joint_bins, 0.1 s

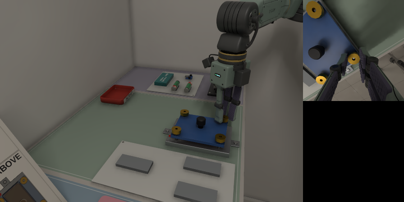R joints 68 104 -83 123 -75 88 103, 621 -30 880, 1 0 -100, -72 -69 -1, 23. Torso joints 619. Camera 709 533 1204, 17 -87 -46, -98 -18 -3

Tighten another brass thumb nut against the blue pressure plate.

128 130 127 128 128 126 143 0 128
